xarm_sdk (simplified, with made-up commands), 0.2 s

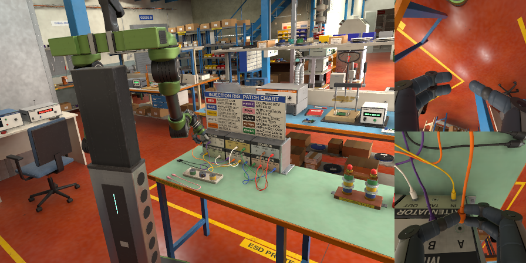R 613 -164 121, 28 -1 -96, 16 99 3, 4, tips 0 -8 126, 12 13 130, -12 13 131. L 372 319 135, 25 11 -96, -42 91 0, 27, tips 0 23 129, 12 -21 131, -12 -21 131. Base. Camera -1069 -805 838, 88 35 -33, 34 -94 -9
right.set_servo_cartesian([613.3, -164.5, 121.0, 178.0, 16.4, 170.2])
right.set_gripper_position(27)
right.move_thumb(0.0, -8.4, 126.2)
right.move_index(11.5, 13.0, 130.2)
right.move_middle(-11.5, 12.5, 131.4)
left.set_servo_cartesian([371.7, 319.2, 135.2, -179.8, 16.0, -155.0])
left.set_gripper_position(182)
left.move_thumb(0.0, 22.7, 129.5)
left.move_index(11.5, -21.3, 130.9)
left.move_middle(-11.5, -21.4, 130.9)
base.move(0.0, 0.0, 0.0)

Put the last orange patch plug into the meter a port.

right.set_servo_cartesian([613.5, -164.5, 120.9, 178.0, 16.5, 170.3])
right.set_gripper_position(0)
right.move_thumb(0.0, 4.6, 118.2)
right.move_index(11.5, 1.0, 123.1)
right.move_middle(-11.5, -2.5, 122.4)
left.set_servo_cartesian([372.0, 319.1, 135.1, -179.8, 16.0, -155.0])
left.set_gripper_position(181)
left.move_index(11.5, -21.2, 131.0)
left.move_middle(-11.5, -21.3, 130.9)
base.move(0.0, 0.1, 0.0)
